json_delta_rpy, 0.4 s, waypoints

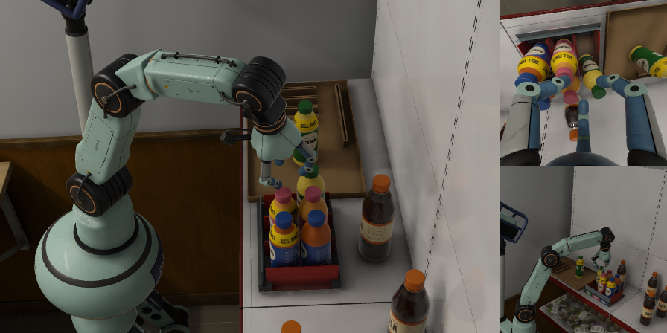R 427 -210 208, 17 14 -97, 58 78 22, 46, tips 0 -31 146, 26 15 146, -27 16 146. Base. Camera 393 -1190 1199, -3 71 -70, 100 -2 -6

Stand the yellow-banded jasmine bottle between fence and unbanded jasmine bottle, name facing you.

{"arm": {"position": {"x": 17.4, "y": 77.4, "z": 2.4}, "rotation": {"roll": -7.9, "pitch": -3.4, "yaw": 31.3}, "thumb": {"thumb_x": 0.0, "thumb_y": -0.1, "thumb_z": 0.0}, "index": {"index_x": 0.1, "index_y": 0.2, "index_z": -0.1}, "middle": {"middle_x": -0.1, "middle_y": 0.2, "middle_z": -0.1}}, "base": {"forward": -0.1, "left": 0.0, "turn_left": 0.0}}
